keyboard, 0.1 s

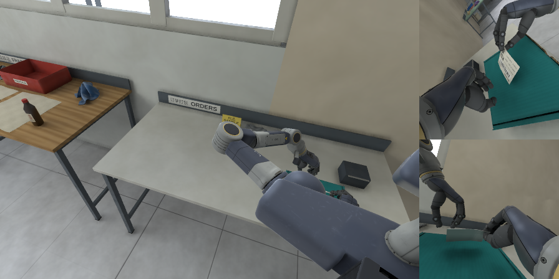R 551 752 526, 11 51 85, 50 -77 40, 0, tips 16 38 123, 21 48 125, 5 50 125, -13 47 122, -27 49 109. L 475 766 642, 6 100 3, -98 5 20, 22, tips 15 -28 124, 21 -65 126, 4 -65 125, -13 -66 122, -27 -68 109. Base. Camera 923, 2 66 75, 100 -4 0

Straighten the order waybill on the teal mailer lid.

R> a1 f4 w2
